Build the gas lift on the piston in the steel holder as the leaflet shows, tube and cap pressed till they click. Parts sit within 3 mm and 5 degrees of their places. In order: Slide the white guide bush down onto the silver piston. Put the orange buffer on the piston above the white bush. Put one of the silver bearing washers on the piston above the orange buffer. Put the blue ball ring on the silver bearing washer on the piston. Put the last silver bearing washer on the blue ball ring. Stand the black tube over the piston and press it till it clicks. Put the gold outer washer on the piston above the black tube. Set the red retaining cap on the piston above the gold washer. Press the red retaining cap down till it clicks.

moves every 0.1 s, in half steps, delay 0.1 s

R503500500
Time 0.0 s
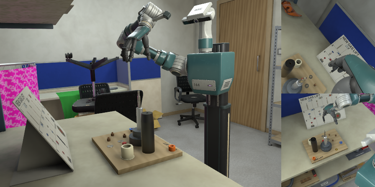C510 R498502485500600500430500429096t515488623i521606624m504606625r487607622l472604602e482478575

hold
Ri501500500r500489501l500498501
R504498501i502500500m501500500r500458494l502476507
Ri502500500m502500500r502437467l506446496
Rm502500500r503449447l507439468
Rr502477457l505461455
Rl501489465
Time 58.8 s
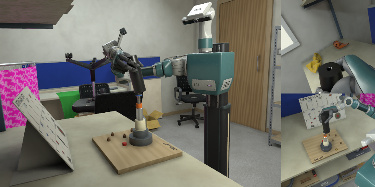C510 R496512473579551465461497408020t526528622i525559623m505565626r490543553l478542550e472528585

hold
R506498499500500503500t497554466
R508498496498500509500i494481492m499468480
R514496496494500516500
R518496494492500519500
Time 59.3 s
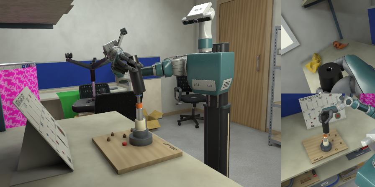C510 R496512473577553465461495408020t525527622i526559623m506565626r490543554l478542550e472528585

R518498494492500519500t496554466i496478491
R517498496493500518500
R514498496496500515500t495554466i497476489
R510498498498500509500t494554466i499473487
hold
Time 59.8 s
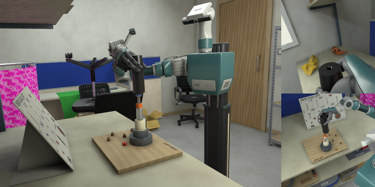C510 R499512471568562461463483409020t525528622i520561624m505564626r490543553l478542550e472527585

Rt494555466i497479491
Ri496482493
R502500501i494487495m499468479
R503510500i493492498
R504520501501500498500t497557465i494487495
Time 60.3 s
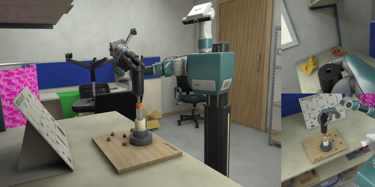C510 R500512471567563461464482409021t521525622i528558623m506565626r490544555l478542550e472527585

R504532501i495482493
R503542500
R503550500
R503552503i494485494m498468478
R503552503
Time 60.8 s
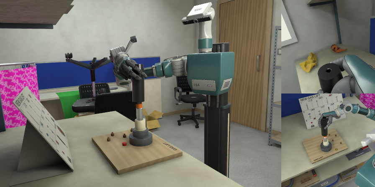C510 R500522471568563461463483409021t521525622i527558623m506565626r490544555l478542550e473531587

R504550501e505518512
R504548498e505516509
R503544500e505514509
R503536500
R504524501
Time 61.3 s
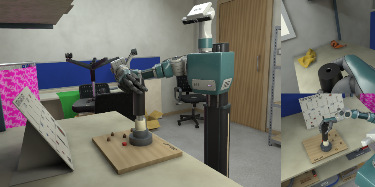C510 R500535471568563461464483408022t521525622i526559623m507565626r490544555l478542550e474536591

R503510500
hold
R503498500
hold
R504498501503500500500
R503498503505500497500
